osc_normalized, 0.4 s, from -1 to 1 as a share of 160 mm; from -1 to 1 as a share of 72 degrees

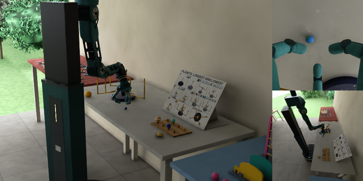R 387 6 37, 0 0 -100, 19 98 0, 46, tips 0 -31 137, 27 16 136, -27 16 137. Base. Camera -1252 -1479 769, 73 62 -28, 65 -76 0

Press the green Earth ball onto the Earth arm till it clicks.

[-0.050, -0.137, 0.057, 0.000, 0.000, 0.000, 0.37, 0.000, 0.000, 0.000, 0.000, 0.000, 0.000, 0.000, 0.000, 0.000, 0.000, 0.000, 0.000]
